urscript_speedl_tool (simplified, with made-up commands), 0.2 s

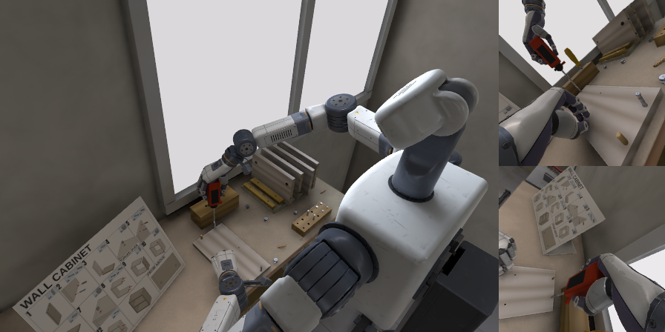R -94 832 844, -3 100 -1, -96 -3 -28, 36, tips 12 23 124, 21 73 125, 4 75 125, -13 69 121, -28 71 109. L -39 997 669, -10 90 42, 21 43 -88, 2, tips 15 -39 124, 24 -56 125, 6 -56 125, -10 -41 66, -21 -39 59. Base. Camera 1031, 2 64 77, 100 -4 0

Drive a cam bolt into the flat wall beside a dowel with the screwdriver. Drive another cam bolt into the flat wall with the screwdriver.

right: speedl(in_tool([0.006, 0.000, -0.002, 0.00, 0.01, -0.49]), a=5)
right: rq_move(198)
right: set_thumb([-0.008, 0.000, 0.000])
right: set_index([0.000, 0.000, 0.000])
right: set_middle([0.000, 0.000, 0.000])
right: set_ring([0.000, 0.000, 0.000])
right: set_little([0.000, 0.000, 0.000])
left: speedl(in_tool([0.000, 0.000, 0.000, 0.00, 0.00, 0.00]), a=5)
left: rq_move(199)
left: set_thumb([0.000, 0.000, 0.000])
left: set_index([0.000, 0.000, 0.000])
left: set_middle([0.000, 0.000, 0.000])
left: set_ring([0.000, 0.000, 0.000])
left: set_little([0.000, 0.000, 0.000])
set_base([0.000, 0.000, 0.00])
